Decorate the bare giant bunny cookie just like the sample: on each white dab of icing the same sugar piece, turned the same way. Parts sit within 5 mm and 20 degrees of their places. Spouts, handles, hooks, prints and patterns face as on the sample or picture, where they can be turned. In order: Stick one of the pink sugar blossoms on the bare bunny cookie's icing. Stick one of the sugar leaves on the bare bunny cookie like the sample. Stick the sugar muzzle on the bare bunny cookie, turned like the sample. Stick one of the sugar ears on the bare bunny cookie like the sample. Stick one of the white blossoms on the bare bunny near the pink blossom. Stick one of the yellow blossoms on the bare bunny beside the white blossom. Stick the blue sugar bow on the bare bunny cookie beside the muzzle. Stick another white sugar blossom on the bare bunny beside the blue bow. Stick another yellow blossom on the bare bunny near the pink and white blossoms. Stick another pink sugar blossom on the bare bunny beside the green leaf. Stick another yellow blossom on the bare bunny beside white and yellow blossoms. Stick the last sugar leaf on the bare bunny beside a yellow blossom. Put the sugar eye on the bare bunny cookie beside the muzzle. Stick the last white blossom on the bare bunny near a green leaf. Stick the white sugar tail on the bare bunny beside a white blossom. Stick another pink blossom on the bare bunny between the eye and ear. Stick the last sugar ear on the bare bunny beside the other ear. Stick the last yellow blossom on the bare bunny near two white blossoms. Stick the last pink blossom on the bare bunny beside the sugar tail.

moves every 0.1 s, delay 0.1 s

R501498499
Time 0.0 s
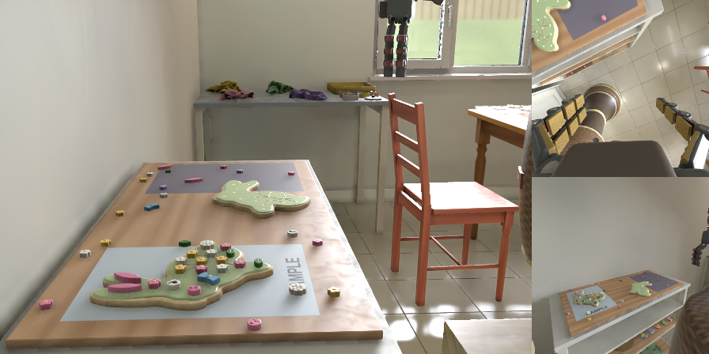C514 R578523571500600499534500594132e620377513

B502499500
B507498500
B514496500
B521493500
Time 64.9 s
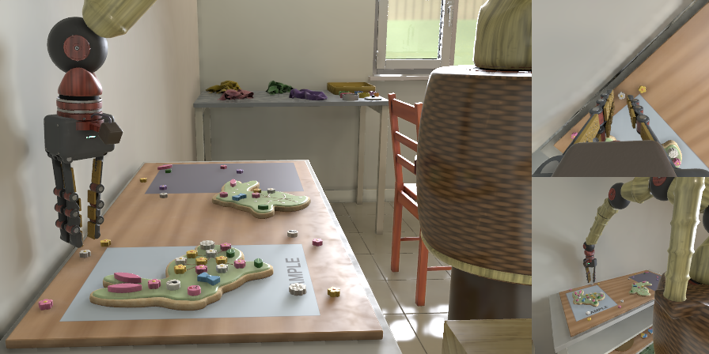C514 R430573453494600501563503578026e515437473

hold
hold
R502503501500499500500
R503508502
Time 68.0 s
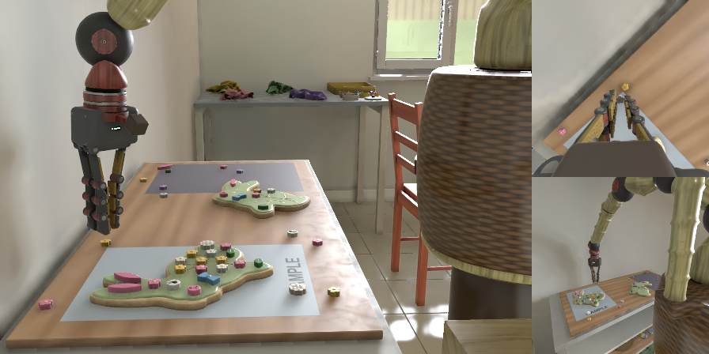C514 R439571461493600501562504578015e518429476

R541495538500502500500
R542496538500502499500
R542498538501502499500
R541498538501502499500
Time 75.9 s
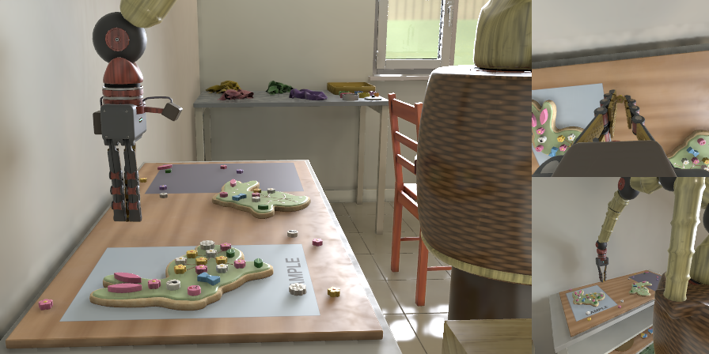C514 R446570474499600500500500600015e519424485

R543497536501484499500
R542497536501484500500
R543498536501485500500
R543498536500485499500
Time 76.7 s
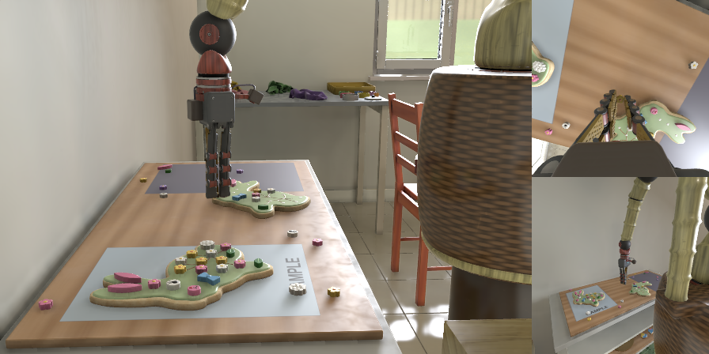C514 R480569503499600499457500590015e532408501

R542500536501485499500
R538500533501486499500
R533501528501488499500
R524501520501492500500
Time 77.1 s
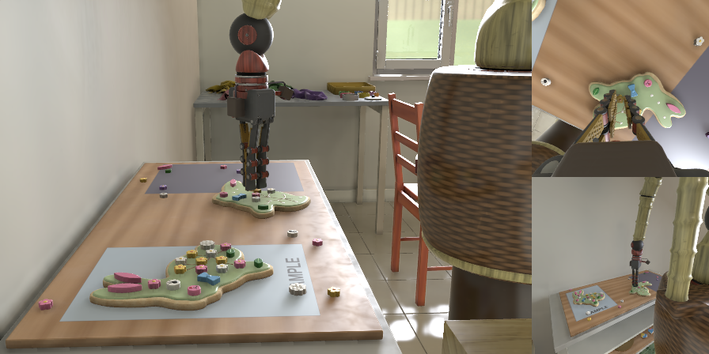C514 R496569517500600499439500579015e538404510

R516501512500495500500
R507500505
R503500502
R501499501
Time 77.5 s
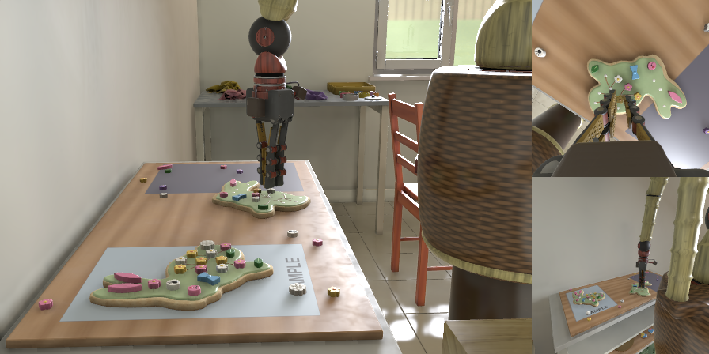C514 R503570522500600499432500573015e541403515

hold
hold
R501503501
R501507502
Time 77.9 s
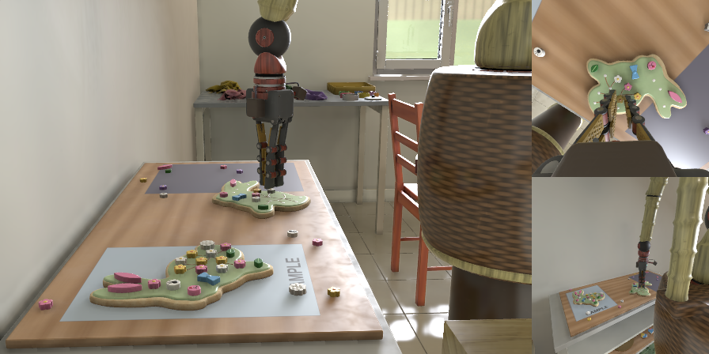C514 R503570522500600500432500573015e541403515

R502510501
R501509501
R501507500
R501504501500499500510
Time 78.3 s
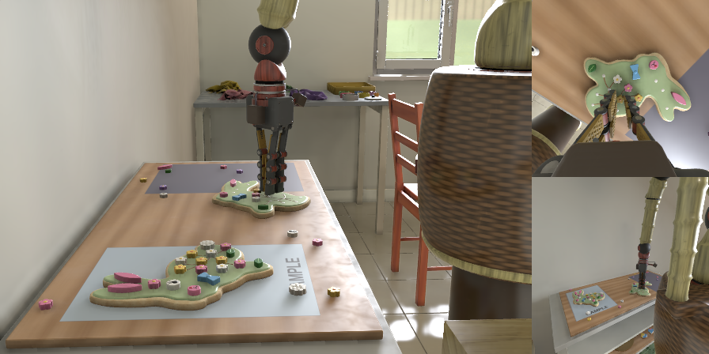C514 R503574523500600500432500573015e538406515

R502501501500499500505
hold
R502500500
R501500500
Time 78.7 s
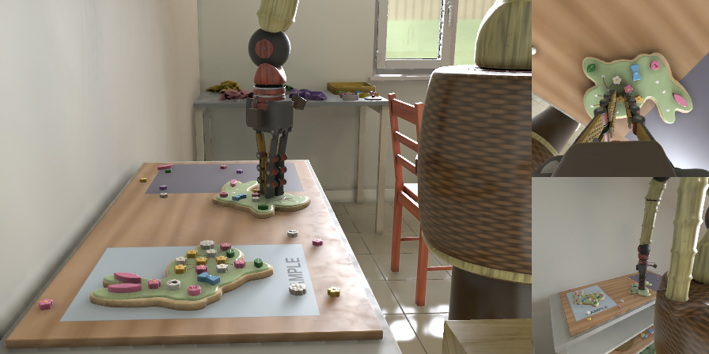C514 R503576523500600500432500573016e538407516

hold
hold
hold
R501492501
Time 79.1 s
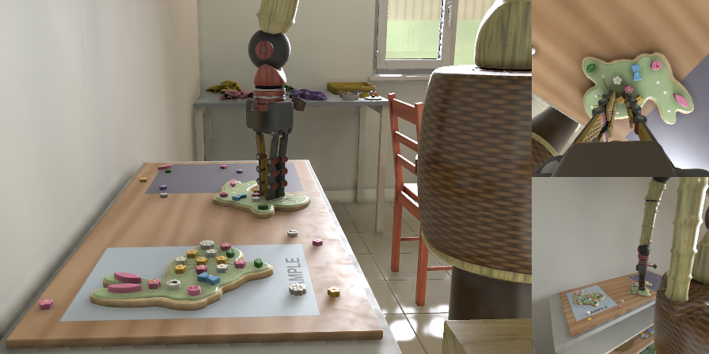C514 R503576523500600500432500573021e538408516

R501486500501500501506
R502484496501499501500
R506488489500496500500
R508491479500492500500
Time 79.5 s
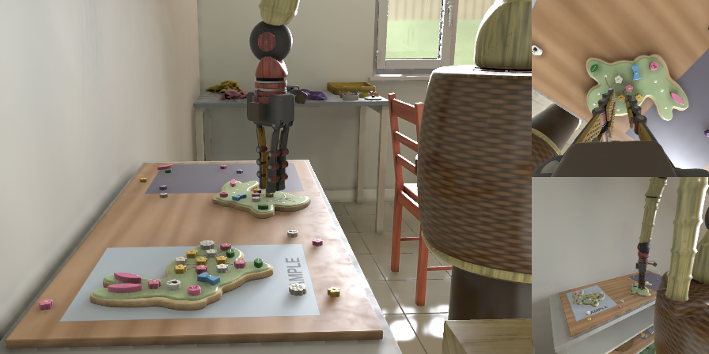C514 R504572522499600500431499572020e540404514

R511494469500488500500
R514495459500485500500
R517496454499483499500
R517497452499482500500
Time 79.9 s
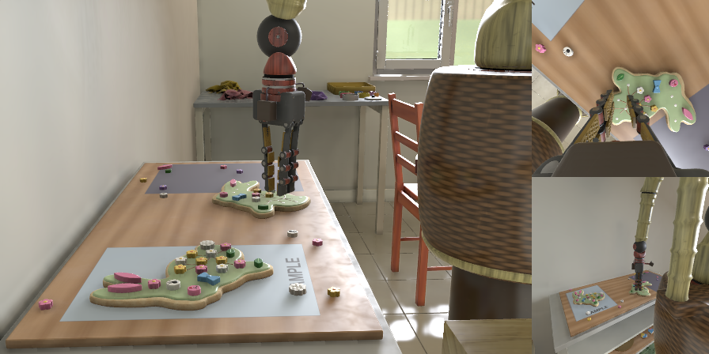C514 R508570508500600501419499559026e542401506

R516498452499482500500
R517499452500482500500
R516499452499482500500
R517499451499482500500
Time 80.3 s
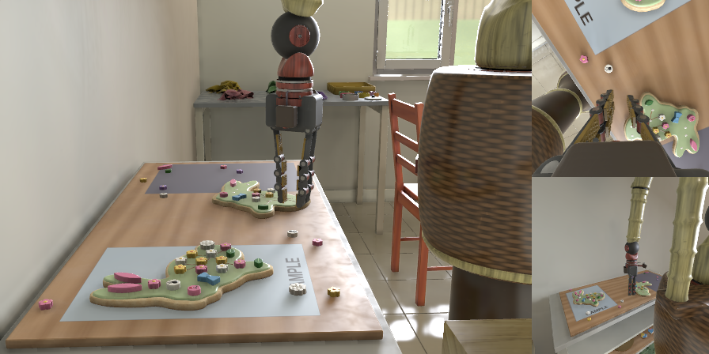C514 R514570491500600501408499539026e544400492

R517500452499482500500
R515502456499483500500
R513503463499486500500
R509505473499490500500
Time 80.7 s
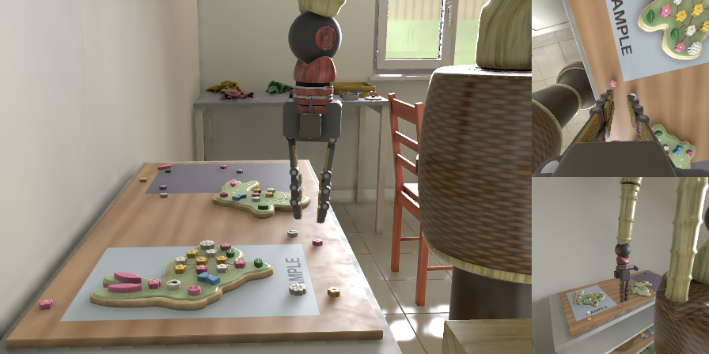C514 R521570469499600501401499513026e547400478

R506506483499493500500
R503505493
hold
hold
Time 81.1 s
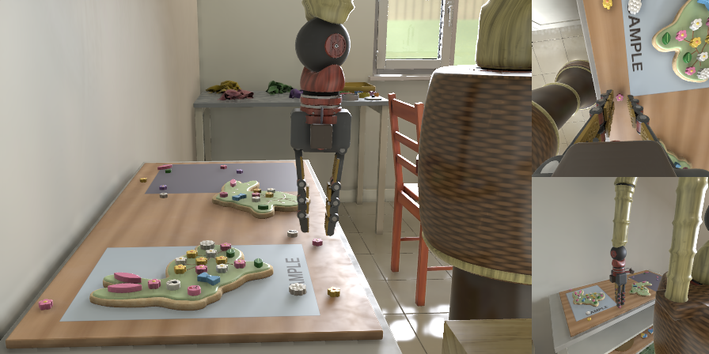C514 R522573463499600500400499504026e547402472

hold
R502498500
hold
hold
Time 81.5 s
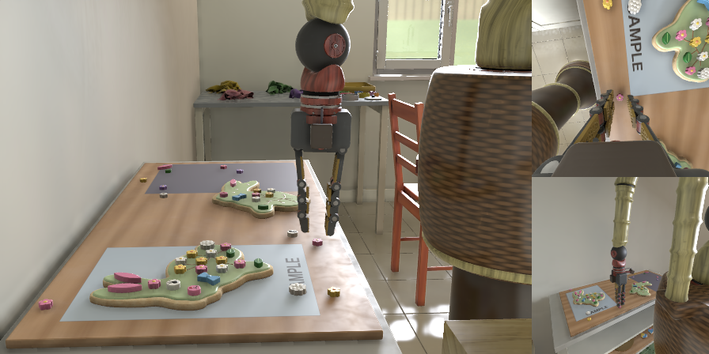C514 R523573463499600500400499504026e547402472

hold
R502503502
R502508503500501499500
R502511502
R501510501500501500485
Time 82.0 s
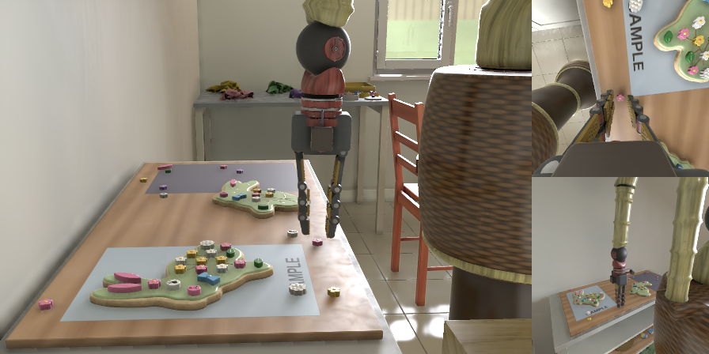C514 R523575464500600500400500505027e546403472

R501508500
R502505501
hold
R501499501
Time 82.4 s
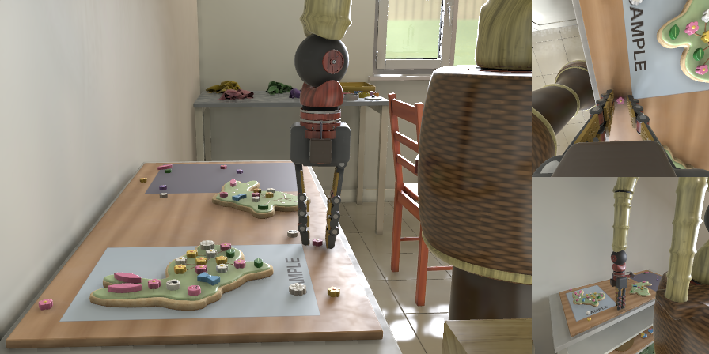C514 R523579464500600500400500506026e544407471

hold
hold
hold
hold
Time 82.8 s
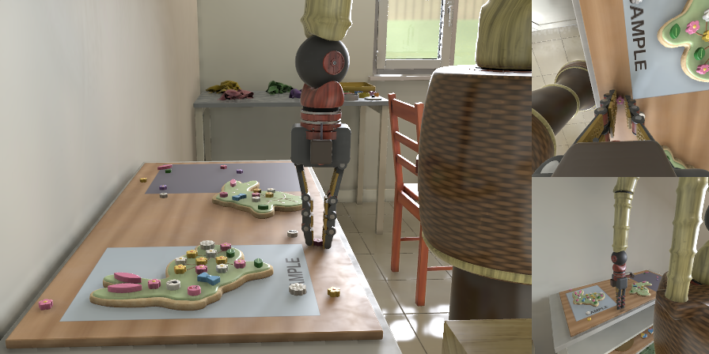C514 R523579464500600500400500506015e543407471

R501498500500500500495
hold
hold
hold
R501490501
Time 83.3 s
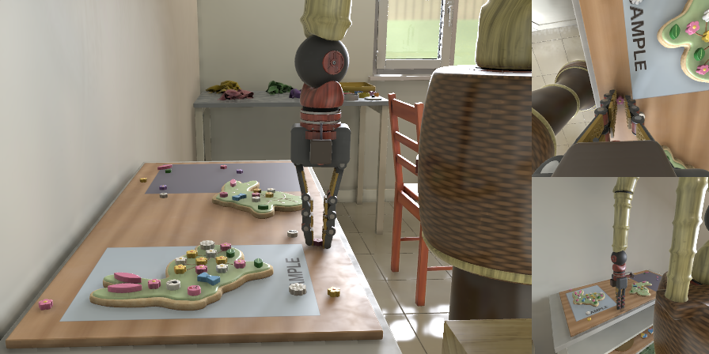C514 R523579464500600500400500506014e543407471

R501482501
R499479505500499501500
R497484511500498500500
R491488521500496500500
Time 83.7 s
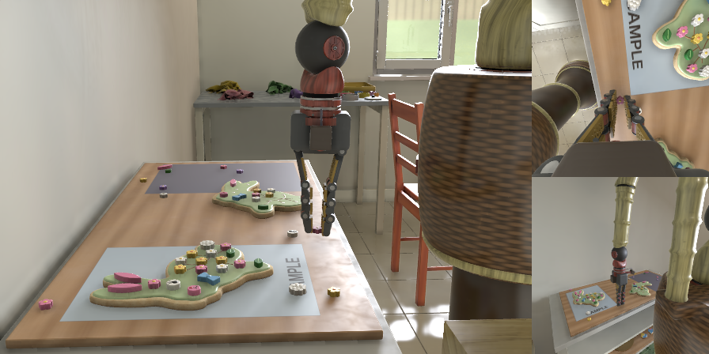C514 R523574464499600500400499505014e546403473

R486491529500494500500
R481493537500492500500
R480495542501491500500
R479496545501491500500
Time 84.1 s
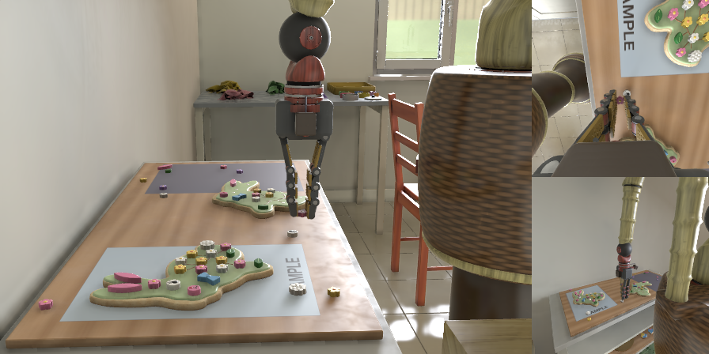C514 R516570477500600499400500496014e545400482

R479496545501491501500
R479497544501490501500
R480498544501490500500
R481499540501491500500
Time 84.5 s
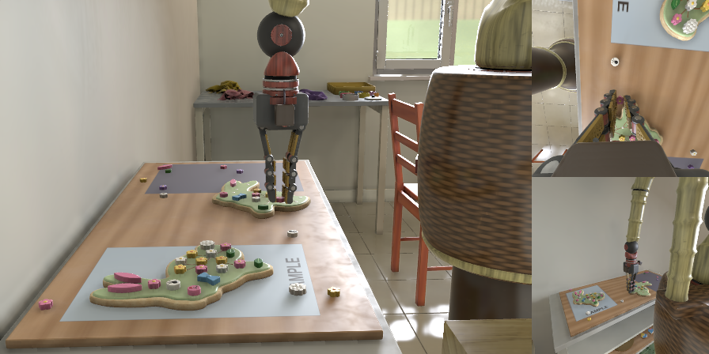C514 R507569495500600499402500482014e542401495

R483500535501493500500
R488501525501495501500
R493501516501497501500
R498500507
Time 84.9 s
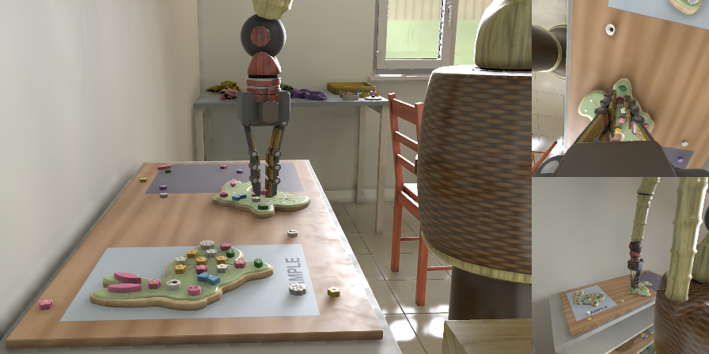C514 R500570508500600499404500473014e539403504

hold
hold
hold
hold
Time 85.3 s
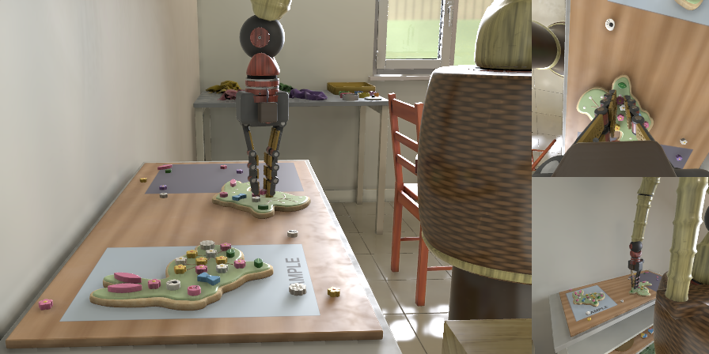C514 R500570509500600500404500473014e539403505

hold
R501503501
R501508501500501500500
R501510500
R500509500
R501507500
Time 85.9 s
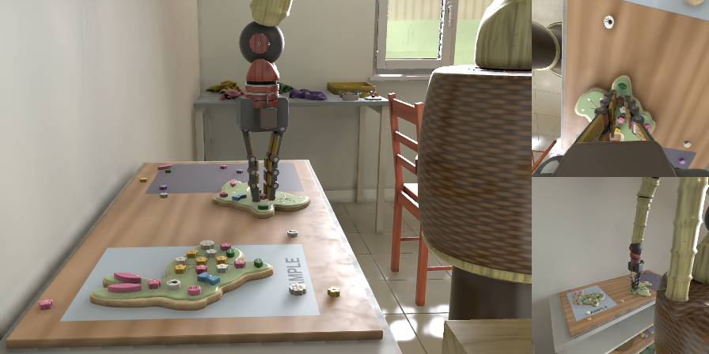C514 R500573509500600500404500474014e537406505

R502504501500500500510
R501501501500500500505
hold
hold
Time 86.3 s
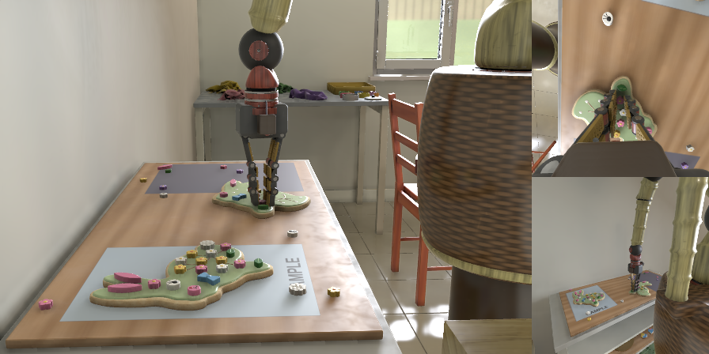C514 R500576509500600500404500474014e535408505

hold
hold
hold
hold
